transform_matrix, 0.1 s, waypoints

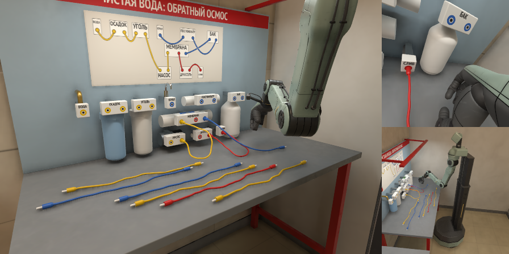R 459 -452 99, 15 10 -98, 56 -83 0, 10, tips 22 36 128, 23 77 131, 8 52 90, -13 49 80. Base. Camera -41 609 396, 64 -73 -24, -76 -65 -1
matrix: 0.816 0.558 0.149 0.459 0.550 -0.830 0.096 -0.452 0.177 0.004 -0.984 0.099; gripper: 0.010; thumb: 0.022 0.036 0.128; index: 0.023 0.077 0.131; middle: 0.008 0.052 0.090; ring: -0.013 0.049 0.080
base: 0.000 0.000 0.000

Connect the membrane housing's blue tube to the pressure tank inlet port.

matrix: 0.776 0.625 0.083 0.437 0.628 -0.778 -0.016 -0.471 0.055 0.064 -0.996 0.094; ring: -0.013 0.049 0.079
